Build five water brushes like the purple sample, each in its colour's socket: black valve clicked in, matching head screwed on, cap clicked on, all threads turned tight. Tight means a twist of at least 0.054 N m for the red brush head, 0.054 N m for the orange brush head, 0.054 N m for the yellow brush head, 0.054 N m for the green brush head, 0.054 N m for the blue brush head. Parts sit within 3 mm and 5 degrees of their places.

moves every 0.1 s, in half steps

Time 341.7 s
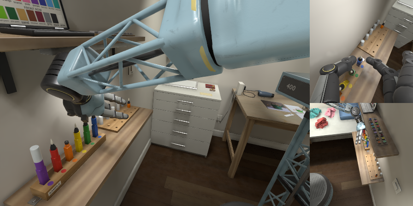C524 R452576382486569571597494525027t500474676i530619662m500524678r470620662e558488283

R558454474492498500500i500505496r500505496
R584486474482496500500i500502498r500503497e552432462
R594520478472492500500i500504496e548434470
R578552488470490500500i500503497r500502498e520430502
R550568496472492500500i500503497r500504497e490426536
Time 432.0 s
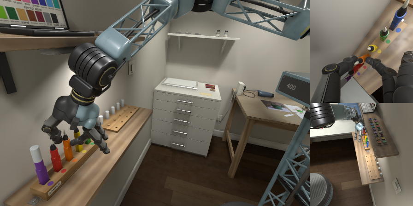C524 R441586352456589512588540525021t500478676i530620661m500522679r470625657e542466415

R500500500464570510500t500507497i500498501m500486495r500493506e502522518
R500500500462576512500t500509496i500494505m500485494r500493506
R500500500462578512500t500510496i500492506r500492506
R500500498462578512500i500492506m500486495r500492506
R500502500460580512500t500509497i500493505m500487496
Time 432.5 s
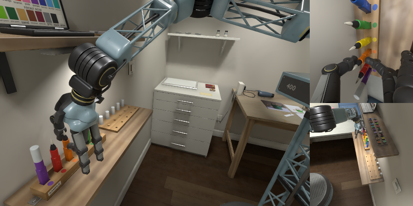C524 R441586352456589512577544455019t500478676i530613666m500520677r470615665e542470418

R498500500464572510500t500504499i500501500m500494499r500500501e502522516
R498500502470562508500t500499500i500505497m500501500r500505496
R500500502484528506500r500505496
R500500502500488502500t500498500m500502500
R500500502514456498500
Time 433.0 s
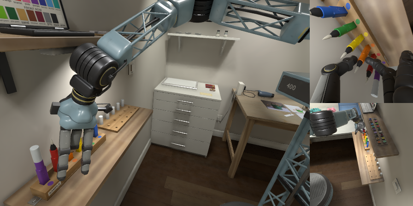C524 R441586352456589510553535423022t500477676i530615665m500521677r470617663e543474422

R500498502520440496500t500498500m500502500
R502498500522432496500t500498500m500502500e512492518
R502498502522430498500
R500498504522432498500t500498500i500505496r500503498
R498498502520432500500t500501500i500510491r500507494
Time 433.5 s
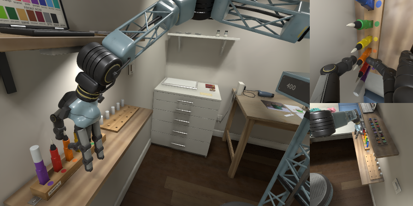C524 R441585352454589502583543465026t500475676i530615666m500524678r470618663e545471425

R500498500518438500500t500505500m500497501
R502498502516448500500m500496501
R500498502510466500500t500505500m500496500
Rt500501500m500498499
Rt500504498i500504497m500492497r500497503
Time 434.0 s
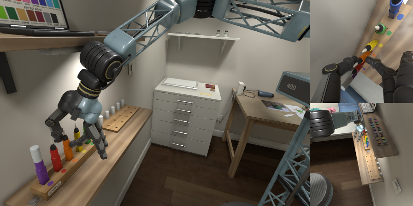C524 R441585352455589494589545510021t500478676i530619662m500522679r470625657e547470427

Rt500507497i500499500m500487495r500493506
Rt500509496i500495504m500485494r500493506
Rt500509497i500492506m500485495r500492506
Ri500492506r500492506
R500498500502500502500t500512496i500492506m500481493r500492506
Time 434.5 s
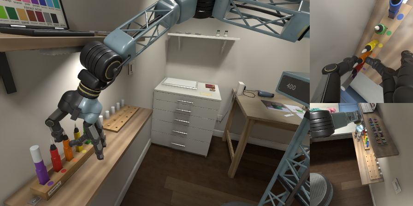C524 R441585352455589494589545509018t500479675i530613666m500520677r470615665e547470427

R500498500502504502500t500519492i500492505m500471487r500492505
R500498498502512502500t500520492i500493504m500470486r500492505
R500498498502520502500i500496502m500469486r500492505
R500498498500528502500i500495503r500492505
R500500496500534500500i500494503r500492505
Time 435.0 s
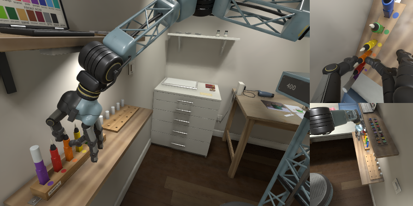C524 R441585352454589501589546499017t500480675i530604672m500520677r470603672e546468424

R498500498500538500500r500494503e484502470
R498500498502536502500
R498500498502532502500i500496501
Ri500496501r500498500
R498500500500508500500
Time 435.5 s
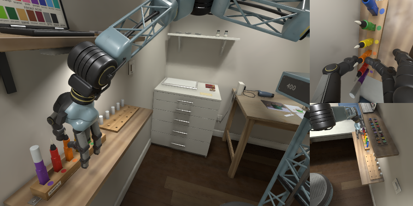C524 R441585352457589513586545476017t500480675i530596675m500520677r470597676e542468417

Rr500498501
hold
hold
R500500502500506502500
R498500500500516502500
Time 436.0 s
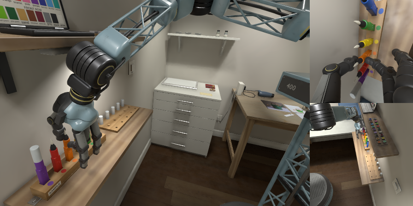C524 R441585352457589514585545474017t500480675i530595676m500520677r470595676e542468416

R498500500500526502500
R498500498500532502500
R498500498500534502500
R498500500500532502500
R498500500502522502500
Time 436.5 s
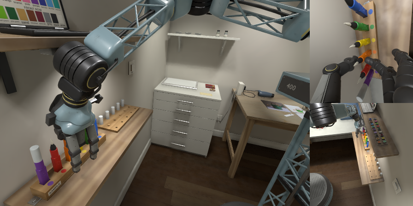C524 R441585351462589524576545453016t500481675i530595676m500519677r470595676e539469409

hold
R498500502500504502500
R498500502500502502500
hold
R500500500500500500500
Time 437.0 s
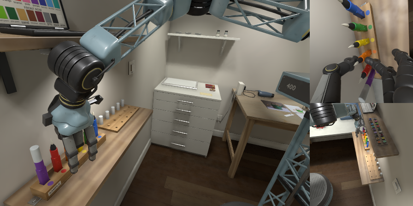C524 R441585351463589526574545450016t500481675i530595676m500519677r470595676e538469408

hold
hold
hold
R500500500500500500500
hold
hold
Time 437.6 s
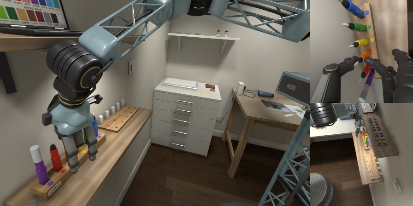C524 R441585351464590525574544450015t500481675i530595676m500519677r470595676e538470408

hold
R500500502502502504500t500516493m500474489
R498500502t500507497m500489496
Rt500499500m500500501
Rm500501500
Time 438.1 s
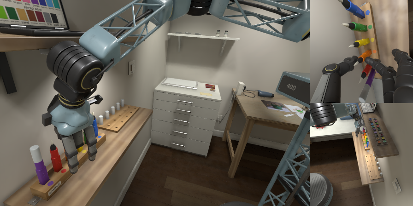C524 R441585351463589526574545449018t500479675i530595676m500521678r470595676e538469408

Rt500499500
Rm500500499
R500502500500500502500t500498500i500502499m500501500r500502499
Rt500496500m500503500
Rm500503500
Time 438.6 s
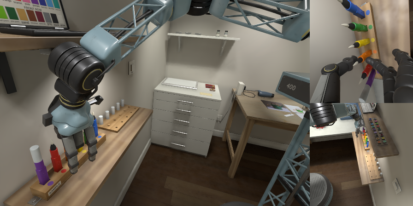C524 R441585352463589526573546449022t500477676i530596675m500522678r470596676e538469408

hold
Rt500498500i500512494m500501500r500513493
Ri500519489r500517490
Rr500516490
Rt500499500i500514491r500516489
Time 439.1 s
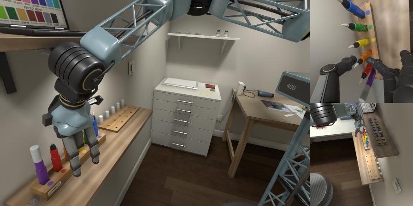C524 R441585352463589526573546449028t500474676i530613665m500525678r470612666e538469408

Ri500510493r500512491
Ri500509493r500509493
Rr500504496
Ri500504497r500505496
R502500500
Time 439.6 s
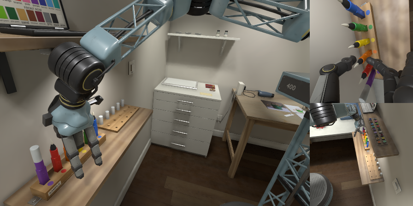C524 R441585352463589526573546449028t500473676i530624658m500525678r470622660e538469408

R502496494
R498486482r500501499
R494476470500498500500t500501500
R492470466502494500500t500506498i500498502m500492498r500497503
R500460478508482500500t500501500i500500499m500500501r500499500
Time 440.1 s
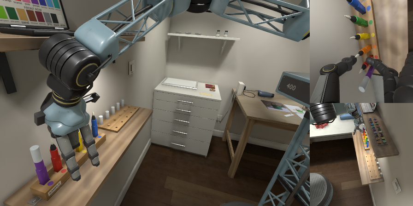C524 R440580346462589526575546452023t500476675i530624657m500522677r470624658e537468405

R514442502516466500500t500505499i500499501m500494499r500499501
R528430534522456500500t500498501i500501499m500503501r500501499
R540430564526452500500i500504497r500504496
R542442588526452500500i500502498m500503501r500503497e562424568
R542458602526454500500r500503497e568432574
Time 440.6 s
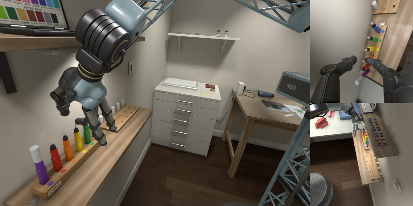C524 R447566356452583527585552490025t500475676i530624657m500523678r470622659e547450413

R542474612526456500500e570442572
R540486618526460500500e568450566
R536496620526464500500e566460562
R534506622526466500500e562468558
R532516622526466500500e558478556
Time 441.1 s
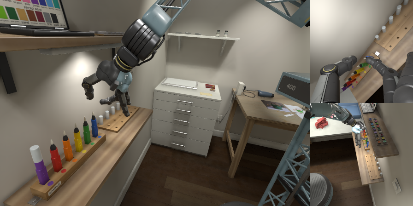C524 R457563389441576527580549535026t500475676i530624657m500524678r470622659e564439430

R532520622524468500500e554486554
R530526620524470500500e550496554
R528532620524472500500e546506554
R526538618524472500500e544516556
R524542618526472500500e542526558
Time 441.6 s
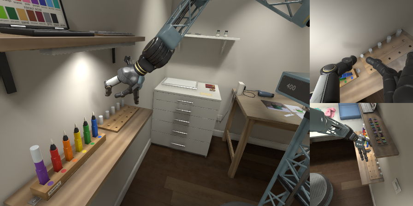C524 R463570419434570526566538564026t500475676i530624657m500524678r470622659e577438444

R522546618526474500500
R520550616526474502500
R520554614526474502500
R520558612526474500500
R516560610528474500500
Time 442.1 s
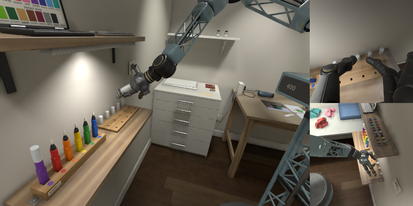C524 R468583449428564525548521585026t500475676i530624657m500524678r470622659e586449458

R514564606530474502500
R514564598530474502500
R510560582530476502500
R502546558526480502500
R492530532520486502500
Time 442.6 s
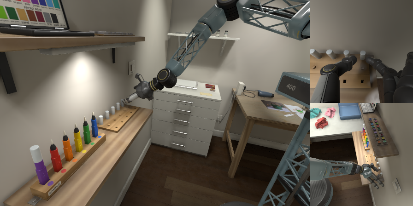C524 R469597469422557525529499596026t500475676i530624657m500524678r470622659e593465470

R490514516512492502500
hold
hold
hold
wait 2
R492502500
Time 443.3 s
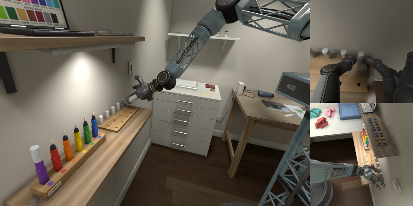C524 R468598470421556525527495596026t500475676i530624657m500524678r470622659e592468471

R486502502500500498500
R480506504
R478506506
R482508506
R488506504
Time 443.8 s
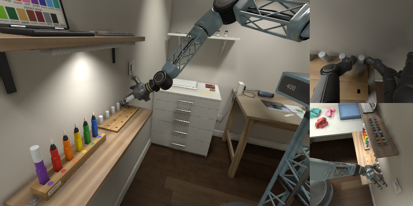C524 R464600471421556525527495596026t500475676i530624657m500524678r470622659e589470469

R494502502
hold
hold
Rt500503500m500496500r500502498
Rt500505500m500495500
Rm500495500
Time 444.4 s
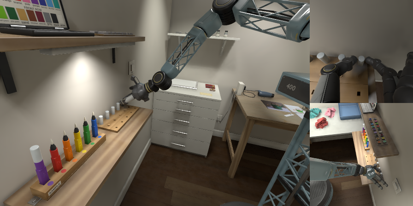C524 R463600471421556525527495596021t500476676i530624657m500521678r470622660e588470469

Rt500505500m500495500r500503497
Rt500501499m500497499
Rt500501499i500496503r500501499
Rt500503499i500495505m500496498
Ri500494505m500496499r500499500
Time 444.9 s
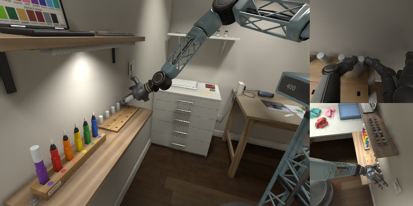C524 R463600471421556525527495596017t500479676i530621660m500518678r470620661e588470469

Ri500495504
hold
hold
R500488500
R502476496
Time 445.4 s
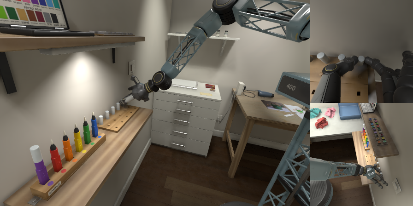C524 R463600471421556525527495596016t500479676i530617664m500519678r470614666e589470469

R514464480i500499501r500505496
R526460460500498500500
R528450432500496500500
R520442412
R504438396500496500500
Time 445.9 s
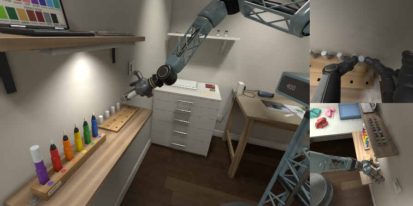C524 R468588459421556524525495597016t500479676i530616664m500519678r470616664e590457465

R492438390
R482442386e462444444
R476446386500498500500e458450440
R470454384500496500500e454456436
R468458386e450460432
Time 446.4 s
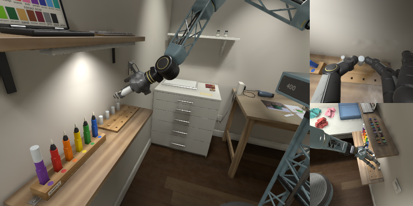C524 R464574431420556522523495597016t500479676i530616664m500519678r470616664e581443451

R466462382e450466430
R464464384500498500500e450472428
R464468382e450478428
R464472386500498500500e452482430
R470480396e456488436
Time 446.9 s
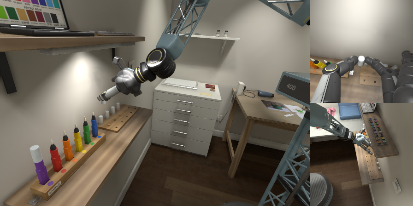C524 R456566402420556520521495598016t500479676i530616664m500519678r470616664e568436433

R476486414500498500500e464494448
R484496440e474502466
R490504466500498500500e482508482
R496506486e492508494
hold
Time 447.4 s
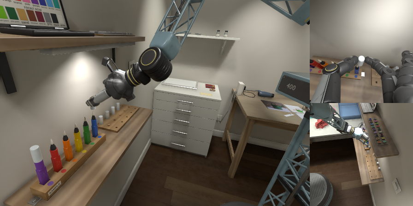C524 R452565388420556520520495598016t500479676i530616664m500519678r470616664e562437425

hold
hold
hold
R502502494500500498500
R502502488502500496500
R502504486502500496500
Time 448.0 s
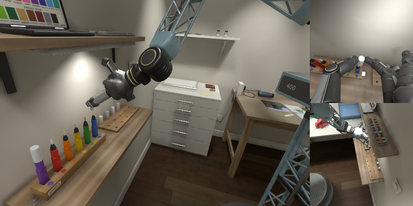C524 R452565386420557519520495598016t500479676i530616664m500519678r470616664e561436423

R500508492
R500516498
R500522500
R500524498
R500526500
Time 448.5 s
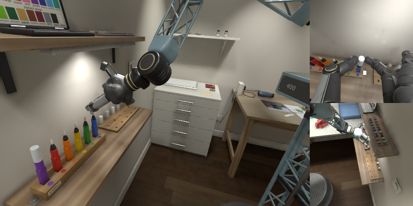C524 R452569385421558520520494598016t500479676i530616664m500519678r470616664e559439423

R502526500
R500524500t500501500m500497499r500502498
R500520500m500499500r500501499
R500516500t500499500m500501500r500501500
hold
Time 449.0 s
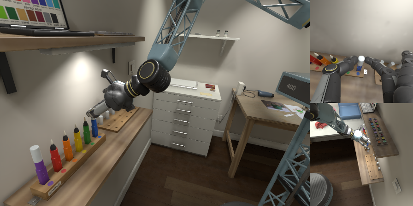C524 R452575385421558520520494598017t500479676i530616664m500519679r470614666e557444424

R500502500t500499500m500501500
Rt500498500m500501500r500501499
Rt500497500m500502500
Rt500498500i500501499m500503500r500501499
Ri500505496m500502500r500505496
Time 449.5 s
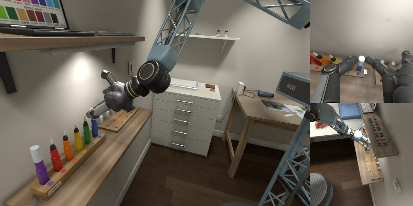C524 R452576385421558520520494598022t500476676i530616664m500521678r470616664e556444424

Ri500507494r500507495
Ri500507494r500507495
R500498500
R500492500i500503498r500502498
R500480502500500504500
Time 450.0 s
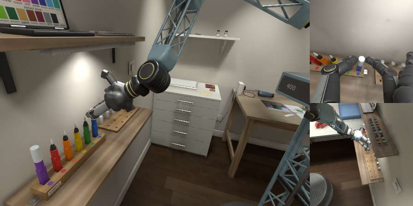C524 R452575385421558520520494598023t500476676i530624658m500522679r470623658e557444424

R502472506502500508500i500501499
R502472514504500510500
R500480522504500512500
R500492526504500514500
R500500524502500512500
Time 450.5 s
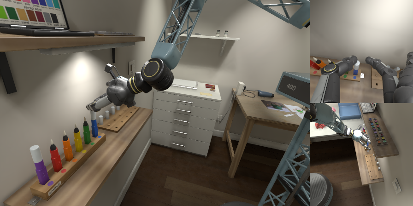C524 R452569389416550521521493598023t500476676i530624657m500522679r470624657e559443427

R500504516
R498504508
R500506502
R500510500
R500512500
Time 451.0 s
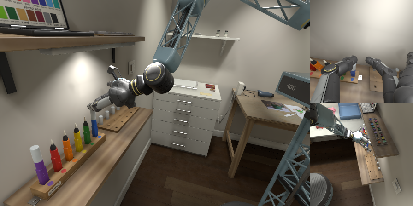C524 R452570391415547521521494598023t500476676i530625657m500522679r470624657e559446429

R502514500
R502518500t500499500
R502522500
R502524500t500497501
R502528502
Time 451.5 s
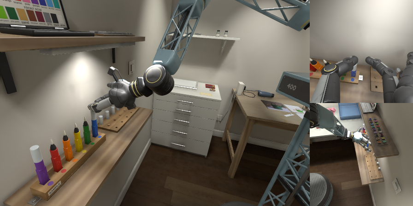C524 R452571391414546521521495598021t500479675i530625657m500522679r470624657e558447430

R502530502t500495502
R502530502
Rt500494502
Rt500493503
hold
Rt500492503
hold
